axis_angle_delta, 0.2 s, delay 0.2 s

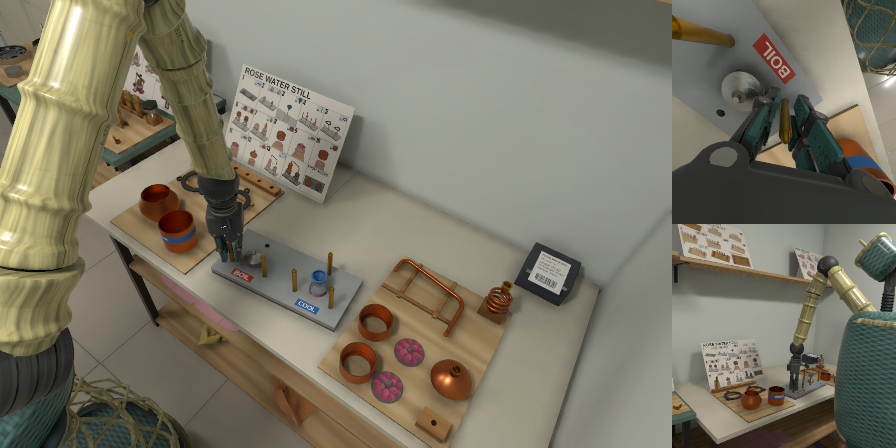R 555 -169 63, 0 1 -100, -54 84 1, 21. Base. Camera 30 -694 913, 63 28 -72, 46 -89 5

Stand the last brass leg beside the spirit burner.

position: 0.0 0.0 2.0; rotation: -0.80 -0.60 -0.02 0.1
base: 0.0 0.0 0.0
